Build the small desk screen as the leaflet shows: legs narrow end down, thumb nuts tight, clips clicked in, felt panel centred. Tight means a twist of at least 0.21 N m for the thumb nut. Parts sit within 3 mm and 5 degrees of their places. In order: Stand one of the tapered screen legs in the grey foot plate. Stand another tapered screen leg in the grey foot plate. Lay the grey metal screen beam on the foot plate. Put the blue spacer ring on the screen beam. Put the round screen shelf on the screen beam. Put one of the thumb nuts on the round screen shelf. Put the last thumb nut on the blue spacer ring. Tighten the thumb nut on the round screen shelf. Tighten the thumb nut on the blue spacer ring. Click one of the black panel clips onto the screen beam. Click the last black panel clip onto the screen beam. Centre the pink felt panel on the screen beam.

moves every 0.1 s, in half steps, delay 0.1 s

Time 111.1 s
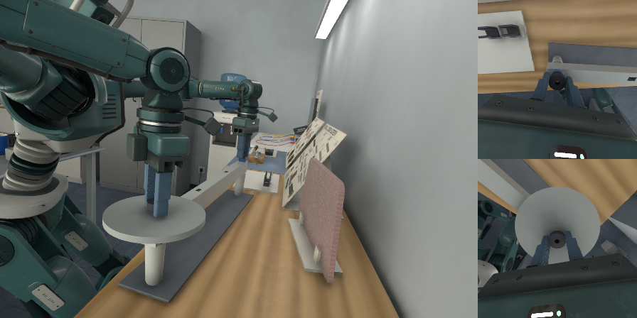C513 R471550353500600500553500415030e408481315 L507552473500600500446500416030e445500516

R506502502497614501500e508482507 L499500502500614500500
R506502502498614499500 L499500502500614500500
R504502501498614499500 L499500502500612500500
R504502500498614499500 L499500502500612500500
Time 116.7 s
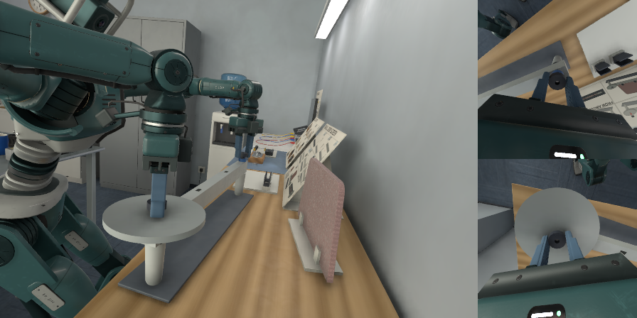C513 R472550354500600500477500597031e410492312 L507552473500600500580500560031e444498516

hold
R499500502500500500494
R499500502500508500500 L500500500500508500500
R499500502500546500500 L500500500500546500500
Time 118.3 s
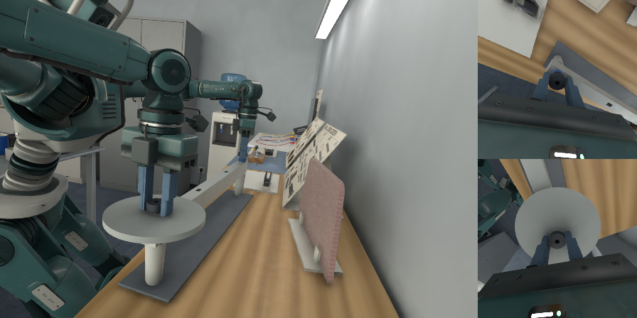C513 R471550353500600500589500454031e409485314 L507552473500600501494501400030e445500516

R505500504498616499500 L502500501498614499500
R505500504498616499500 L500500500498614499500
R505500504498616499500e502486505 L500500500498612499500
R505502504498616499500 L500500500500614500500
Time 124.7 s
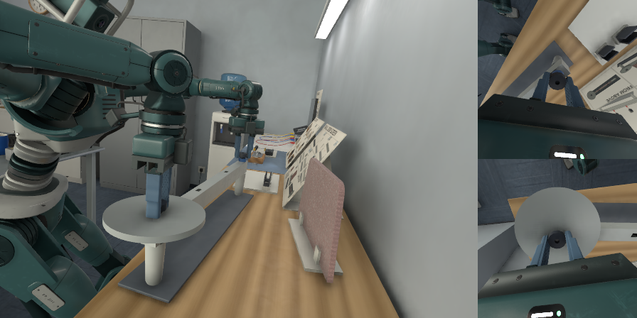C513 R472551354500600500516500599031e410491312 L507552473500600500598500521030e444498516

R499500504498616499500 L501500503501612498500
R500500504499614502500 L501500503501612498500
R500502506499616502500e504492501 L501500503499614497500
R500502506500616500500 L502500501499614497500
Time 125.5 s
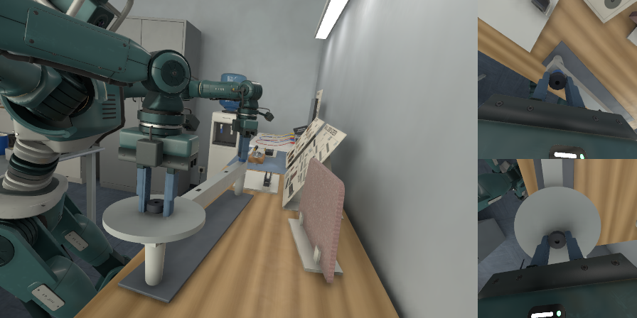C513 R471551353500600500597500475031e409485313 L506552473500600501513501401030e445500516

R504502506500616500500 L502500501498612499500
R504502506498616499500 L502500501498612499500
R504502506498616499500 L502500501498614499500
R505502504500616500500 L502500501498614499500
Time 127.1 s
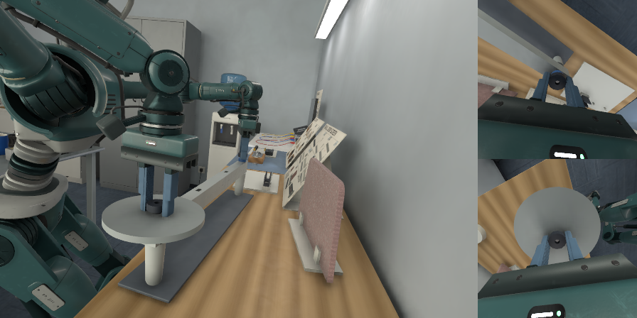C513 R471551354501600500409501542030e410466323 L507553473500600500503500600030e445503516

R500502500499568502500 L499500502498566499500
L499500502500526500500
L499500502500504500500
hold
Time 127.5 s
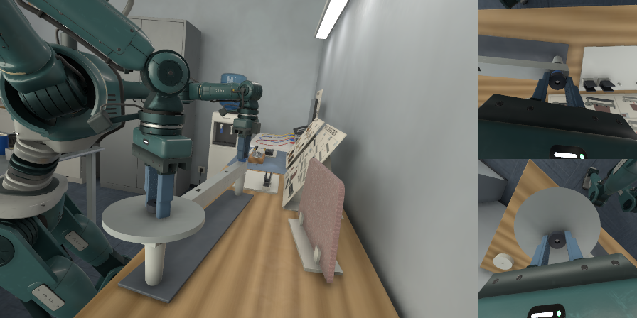C513 R472551354501600500434501575030e411461327 L507553473500600500542500591030e445503516

R500502500499500502511 L499500502500498500511
hold
hold
R500502500
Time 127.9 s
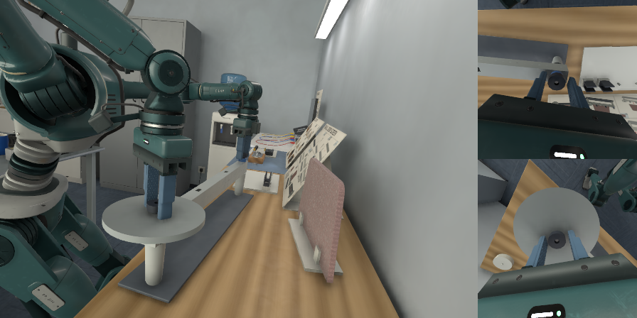C513 R472551354500600499434501575041e411461327 L507553474500600500541500591041e445503517

R500502500502492501500 L501500498500492500500
R500502500502454501500 L501500498500454500500
R500502500502410501500 L501502498500412500500
R500502500502388501500 L502502501500392500500
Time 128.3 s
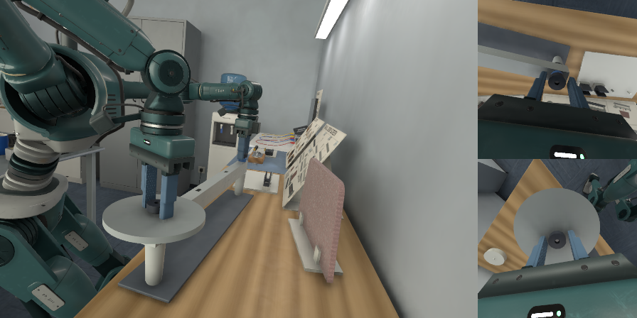C513 R472551354500600500413500550041e411464324 L507553473500600500510500600041e445503516

R500502500502386501500e495542473 L502500501499388502500
R500502500501386498500 L500500500499386502500
R500502500501386498500 L498500499500388500500
R499502502502386501500 L500500500500388500500
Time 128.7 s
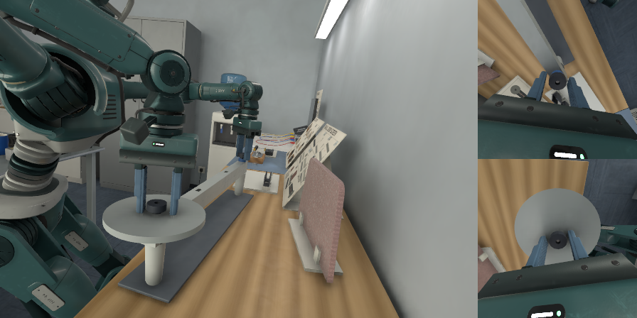C513 R472551354501600500402501480041e410470320 L507553473500600500442500582041e445503516

R501502503502386501500 L502500501500386500500
R502502501502386501500 L500500500499388502500
R500502500500386500500 L500500500499388502500
R499502502500386500500 L500500500500388500500
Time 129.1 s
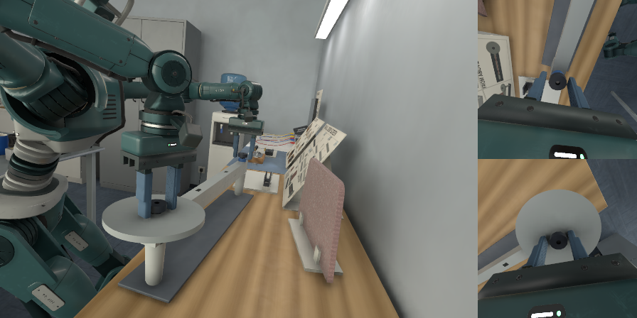C513 R472551354500600500449500414041e409476317 L507553473500600500401500513041e445502516

R497502501502386501500 L500500500502386501500
R498502499502386501500 L500500500500388500500
R501502498502386501500e500528487 L500500500500388500500
R502502501502388501500 L500500500499388502500
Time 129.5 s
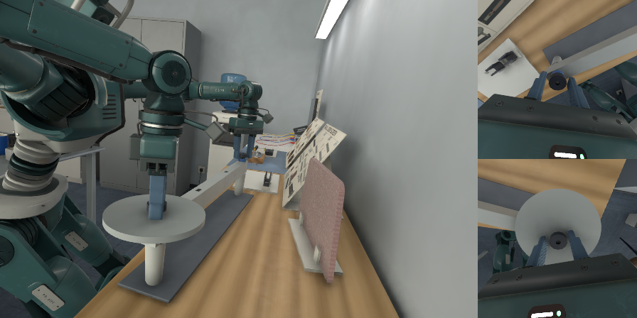C513 R471551354500600500539500408041e409482315 L507553474500600500430500429041e445501516

R502502501503386499500 L500502500499386502500
R500502500501386498500 L500502500500388500500
R502502501503384499500 L500500500500386500500
R500502500502386501500 L501500498500388500500
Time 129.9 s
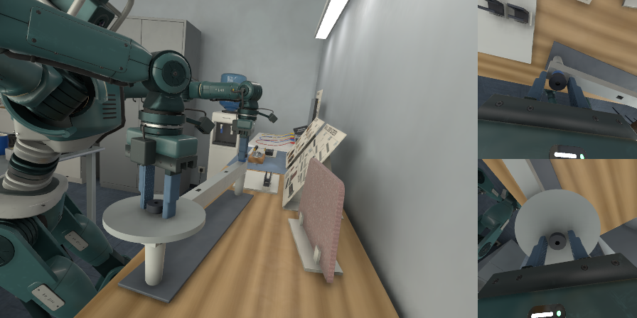C513 R471551354500600500594500467041e409485313 L507553474500600500505500400041e445501517

R500500500500386500500 L501500498499386502500
R500500500500386500500 L500500500499386502500
R502502501502386501500 L500500500502388501500
R500502500502386501500e504520495 L500500500502388501500
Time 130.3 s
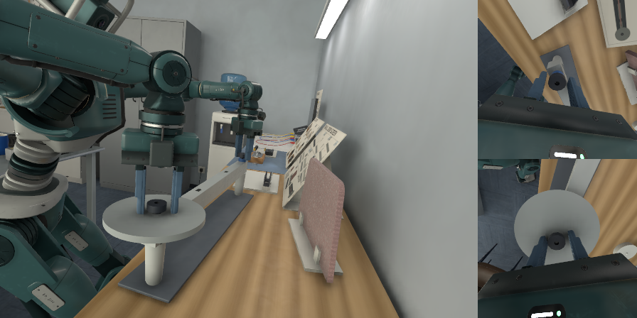C513 R471551354500600500593500538041e409487313 L507553474500600500570500428041e445501516

R500500500502386501500 L500500500500386500500
R500500500502386501500 L502500501499386502500
R500500500500386500500 L500500500499386502500
R500500500500386500500 L500500500500388500500
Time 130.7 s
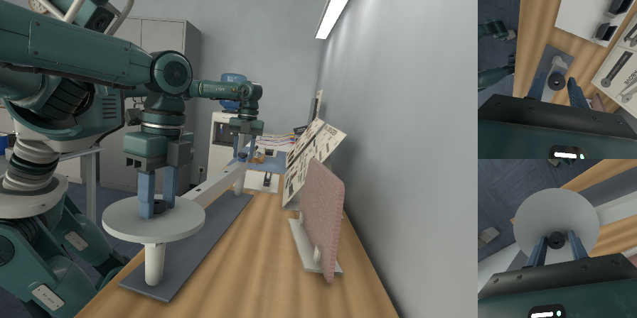C513 R471551354500600500535500594041e410491312 L507553474500600500600500503041e445500516

R500500500500394500460 L500500500500394500460
R500500500500432500500 L500500500500432500500
R500500500500474500500 L500500500500474500500
hold
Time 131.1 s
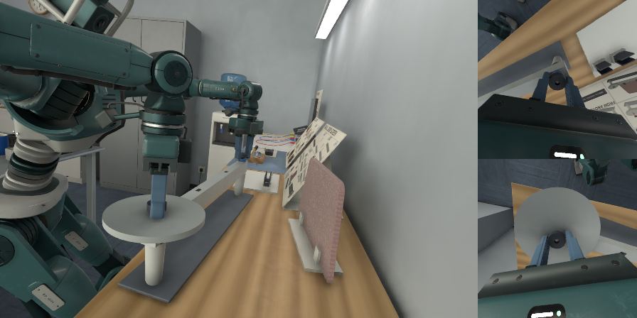C513 R472551354500600499475501597031e410492312 L507553473500600500581500559031e445499516

hold
hold
R499500502502508501500 L502500501500508500500
R499500502500546500500e500502500 L502500501500546500500
R499502502500588500500 L502500501500588500500
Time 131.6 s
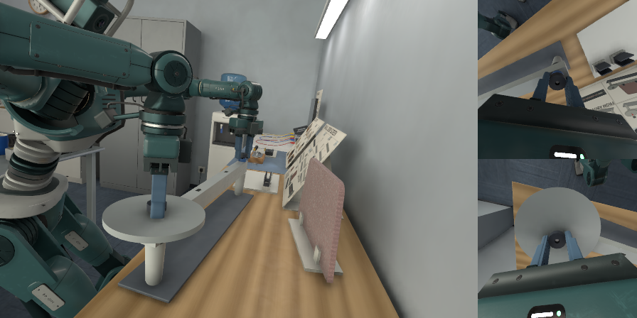C513 R472551354500600499476501597030e410492312 L507553473500600500581500558030e445499516

R499502502500610500500 L502500501500608500500
R499502504500616500500 L502500501500614500500
R500502504498616499500 L502500501500614500500
R500502504499616502500 L502500501498616499500
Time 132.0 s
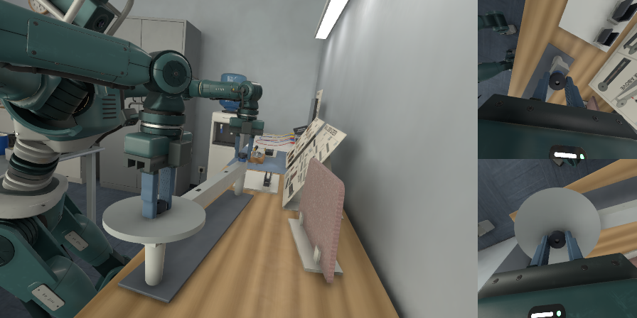C513 R471551353500600500554500584030e409489312 L507553473500600500598500481030e445500516

R500502504499616502500e504494501 L502500501498614499500
R500502506499616502500 L502500501498614499500
R500502506497618501500 L502500501499614497500
R502502507497616501500 L502500501498614499500
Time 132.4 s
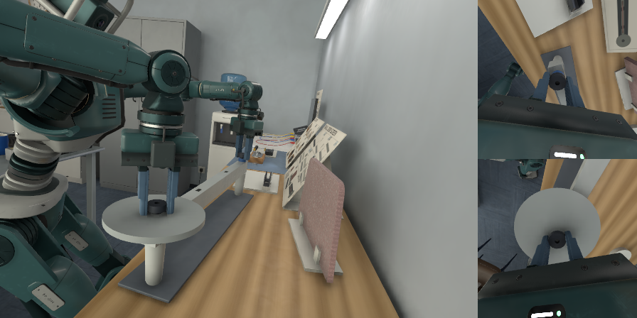C513 R471551353500600500596500528030e409488313 L507553473499600500561501421030e445501516

R502502505499616502500 L502500501498614499500
R502502505500616500500 L502500501498612499500
R504502506500618500500e503490503 L502500501498612499500
R504502506500618500500 L502500501498612499500
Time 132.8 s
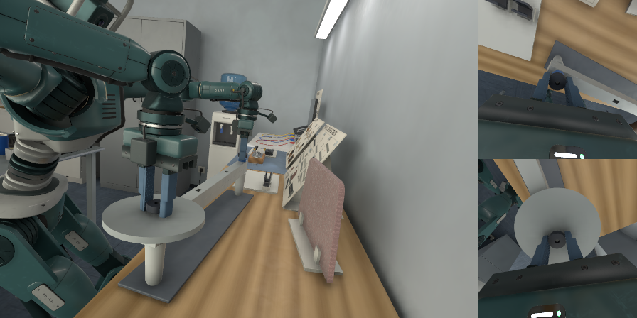C513 R471551353500600499579500439030e409484314 L507553473500600501473501404030e445501516

R504502506500618500500 L502500501498614499500
R505502504500616500500 L502500501498614499500
R505502504498616499500 L502500501498614499500
R505504504498616499500 L502500501498614499500
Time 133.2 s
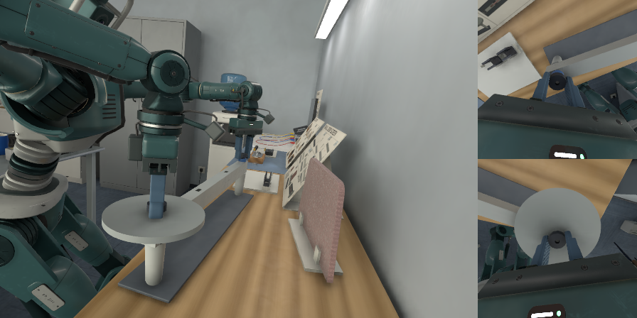C513 R471551354500600500509500400030e409480316 L507553474500600501411500454030e445502516

R505504504500616500500 L502500501498614499500
R504504501499616502500e505484508 L502500501498614499500
R504504501497618501500 L502500501500616500500
R504504501497618501500 L502500501500616500500
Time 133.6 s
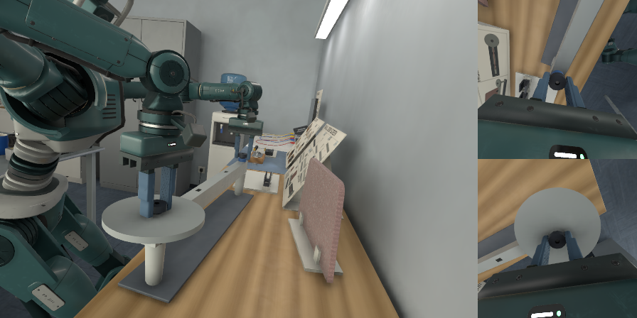C513 R471551354500600500433500426030e409475318 L507553474500600500406500533030e445503516

R504504501497620501500 L500500500500616500500
R504504501497622501500 L501500498500618500500
R503504499498622499500e506470517 L500500500500618500500
R503504499497622501500 L500502500500618500500
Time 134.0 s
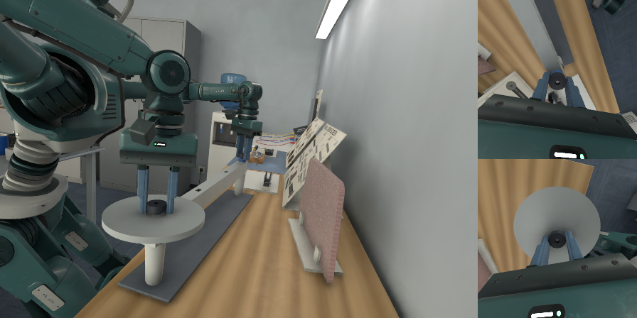C513 R471551354500600500400500498032e410469321 L507553474500600500459500591032e445503516

R501504498499622502500 L500502500500618500500
R501504498499612502500 L500502500500608500500
R499504497499574502500 L499502502500572500500
R498504499499530502500 L499502502500528500500
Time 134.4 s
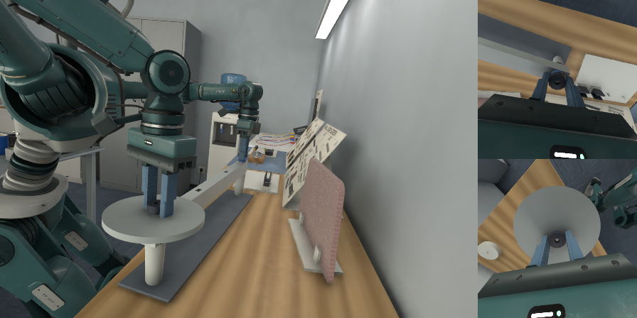C513 R472551354501600500424501565031e411463325 L507553473500600500529500596032e445503516

R496504499501510503500 L499500502500506500500
hold
hold
R496504499501506503514 L499500502500502500514
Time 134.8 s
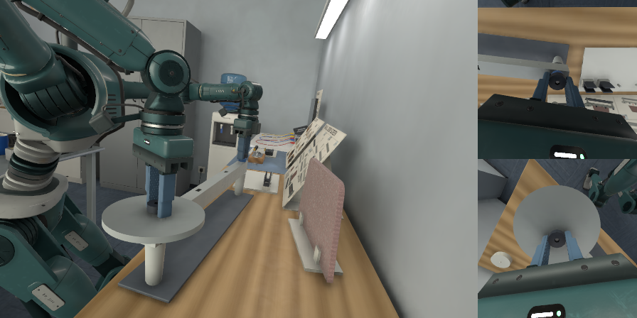C513 R472551354501600500431501573030e411462326 L507553473500600500540500592030e445503516

hold
hold
L501502496
R502500494 L503498497
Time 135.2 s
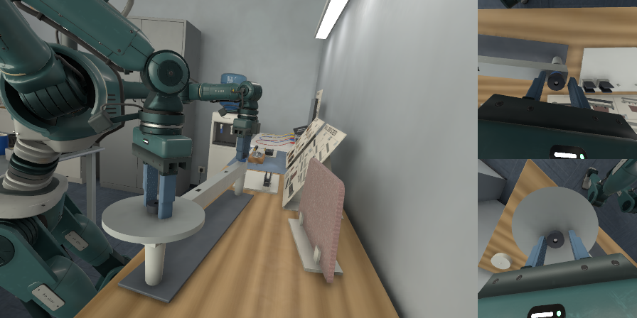C513 R471551355501600500433500574044e411462326 L507553474500600500541500591044e445503516

R502482494 L501478498
R501460498500500500493 L500456500501498498500
R500438500500494500500 L495450507502482494500
R500426494503484499500e465504498 L491460518503462493500
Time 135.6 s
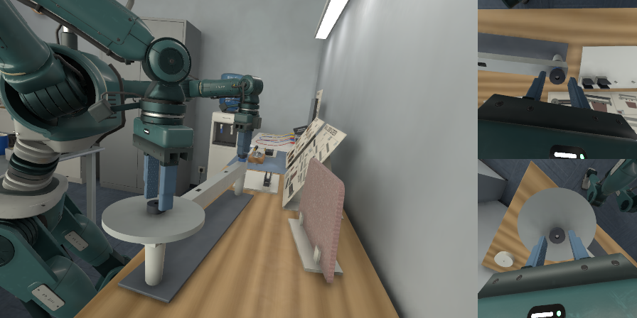C513 R471545354500600500433500574038e409461326 L507547474501600500539500592044e445501516

R503422482510460497500e455526483 L484468537503438486500
R505424470515436493500 L475472555503418480500
R506448468519422488500 L469472567502408477500
R509476471519414484500 L467472573498406476500
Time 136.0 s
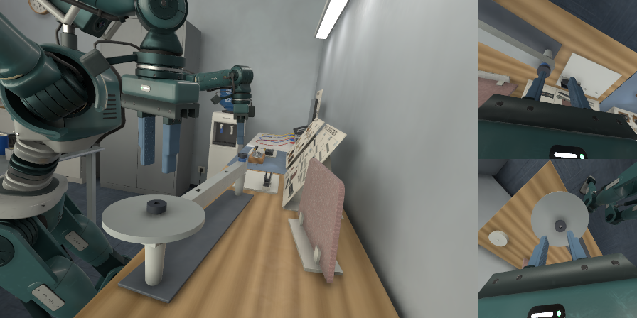C513 R472529350503600508412499547037e400465324 L503540482511599505491496599044e441496526

R515500478517414478500 L465474577495408475500
R518510487514416473500 L463474578491410473500
R522516499512416468500 L460474579488410470500
R526522510509416463500e503564475 L460474579486410469500e434488567
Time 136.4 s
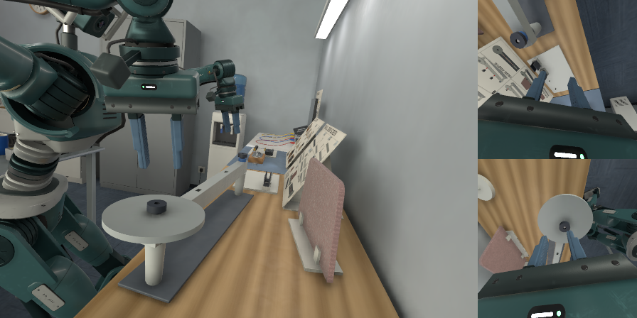C513 R475529346509597524402513487037e397479317 L495534499525596513431508572044e430493542

R531526520506418460500 L459476581482412468500
R533528531505420457500 L456474584479414464500
R536530546501422456500 L453476587475414463500
R540530558498422452500 L452476589472416462500
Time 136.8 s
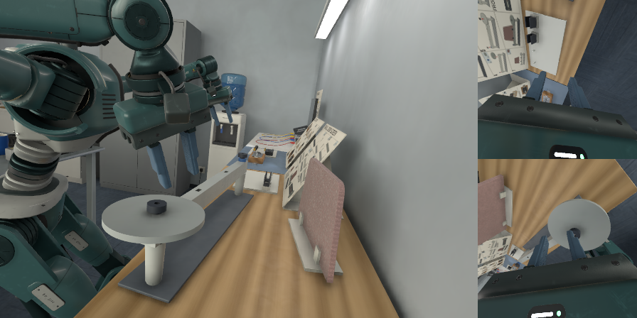C513 R481535351519591537433540437037e398491313 L486529516539590520408536515044e415492556

R544532570495426449500 L452476589470418461500
R546532583495428449500 L449476590468420460500
R547530592494434453500e562532495 L448476594465422457500
R547528598494442457500e572534497 L445478597462424454500
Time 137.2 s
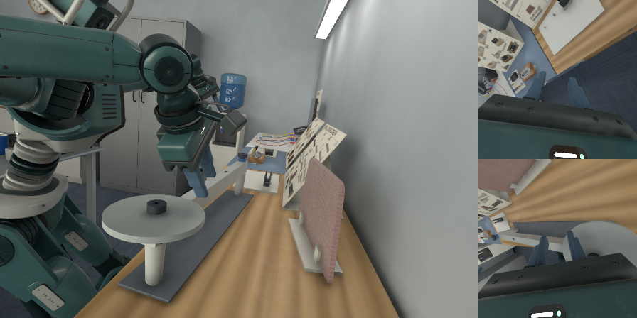C513 R491541366528584547491550414037e406498310 L475523535550582527432557454044e396496567

R546524600495450462500 L443480596459428455500
R544520600494454466500 L439480595457432454500
R542520601494460470500 L437484594455434454500
R540518600497464473500 L438484592454438451500
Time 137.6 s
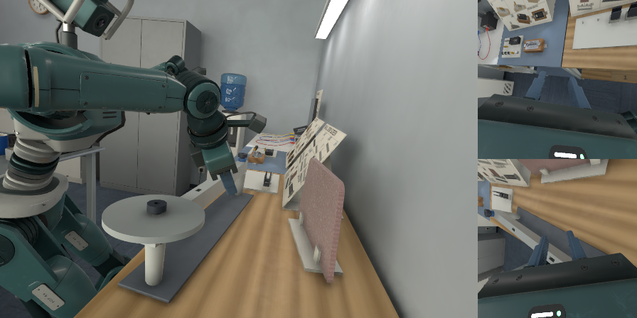C513 R501546388531579554536542417037e423504311 L463519555561572533486550415044e370502573

R538516599498466478500 L440486587452440450500
R539514602497468480500 L446488576452444452500
R538512604497470480500 L464494551461458462500
R536512605498472482500 L481498527474472473500e460512487
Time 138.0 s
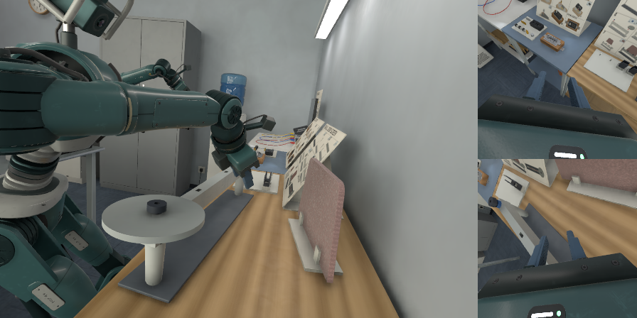C513 R509550409529575559562532428037e443510318 L451516573570561537537514408044e346507569

R536512603499474485500 L491500512485484484500e482510496
R536512603499476485500 L496498505493490491500
R534510604499476487500 L499498502497496497500
R532508604500476487500
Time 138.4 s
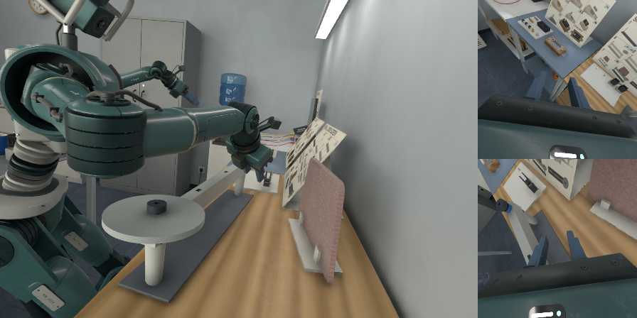C513 R517552432526573564578524442037e462518331 L449516575572557539548500412044e340509567

R533508602500478489500
R530508603500478489500e555510587
R529510605500478487500
R530510603502478488500
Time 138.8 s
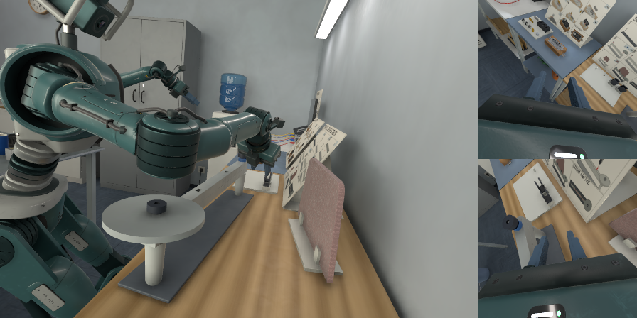C513 R524554457519571568589516458037e478522354 L450516575572557539548500412044e340509567

R530514603502478488500
R530516603501476485500
R525524599503474482500
R521530587503476480500
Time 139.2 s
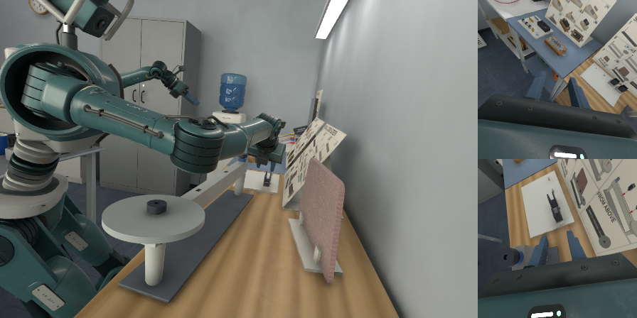C513 R529557476514569571596508473037e483525370 L450516575572558539548500412044e340509567

R514532559501486485500
R510530531500494494500
R506524513
R504514508
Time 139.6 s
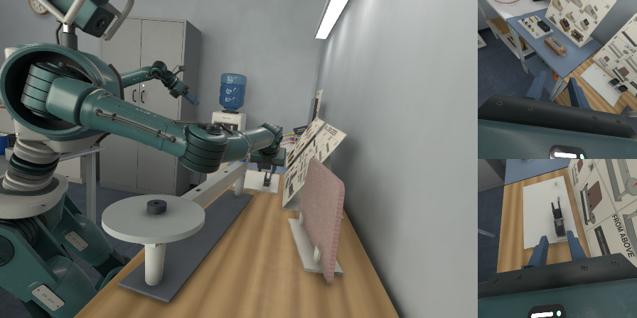C513 R532564487513567573599500483037e484529384 L450516575572558539548500412044e340509567

hold
R500502500
hold
hold
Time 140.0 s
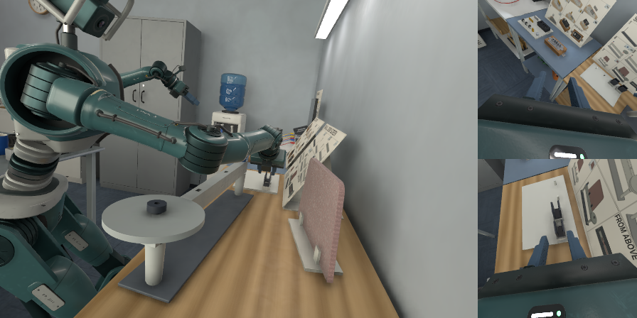C513 R532565488513567573598500483037e484530386 L450516575572558539548500412044e340509567

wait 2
R507518515
R512536530500502500500
R511544538
R509538538
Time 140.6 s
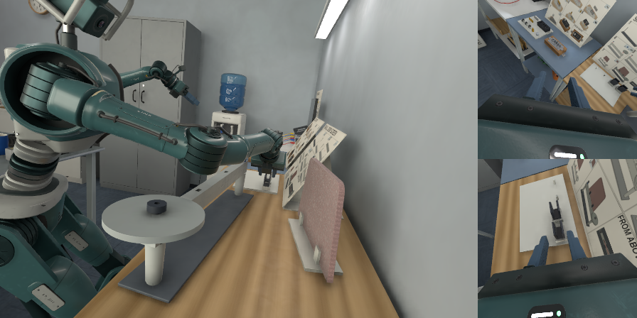C513 R533568491513567573598500482037e483531390 L450516575572558539548500412044e340509567

R507530533
R505524525
R505516517
R503508510
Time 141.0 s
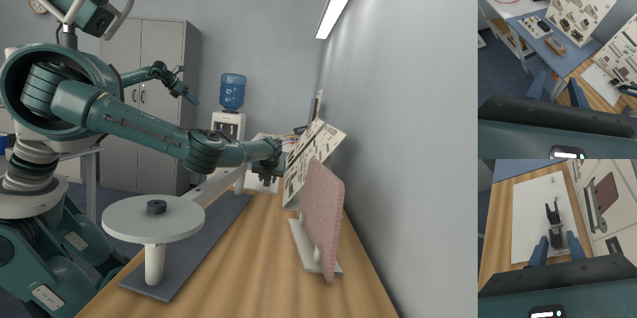C513 R535576498513567573598500482037e482534399 L450516575572558539548500412044e340509567

R500504504
R499502502
R500500500
R500500500500500500463
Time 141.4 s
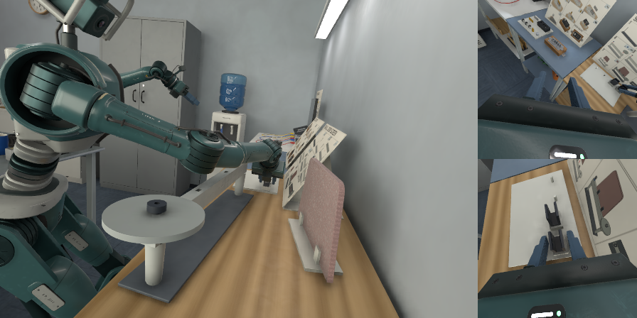C513 R535577499514567573598500482037e481534401 L450516575572558539548500412044e340509567

hold
R500500500
hold
hold
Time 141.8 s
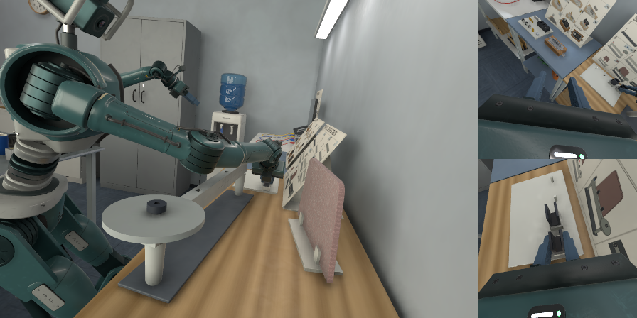C513 R535577499514567573598500482023e481534401 L450516575572558539548500412044e340509567

hold
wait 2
R500478500
R500454496
R501444479500496500500
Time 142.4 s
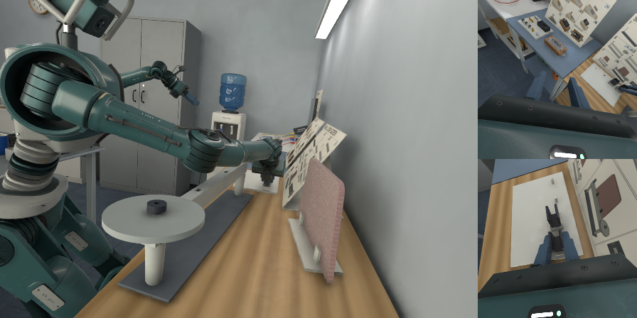C513 R535574499514567573598500482022e481533401 L450516575572558539548500412044e340509567

R500450460500492500500
R489452432502488501500
R477452413502486501500
R466454402500488500500
